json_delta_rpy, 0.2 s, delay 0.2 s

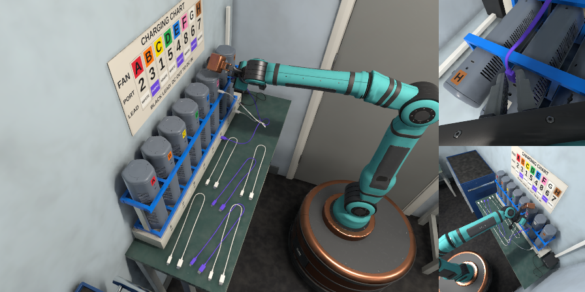R 769 18 1103, 63 -46 -63, -12 74 -66, 13. Camera 308 947 1833, 33 -57 -75, -87 -50 0

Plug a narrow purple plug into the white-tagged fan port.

{"arm": {"position": {"x": 5.3, "y": 1.7, "z": -0.5}, "rotation": {"roll": -0.2, "pitch": -0.6, "yaw": -0.5}, "grip": 0.00}}
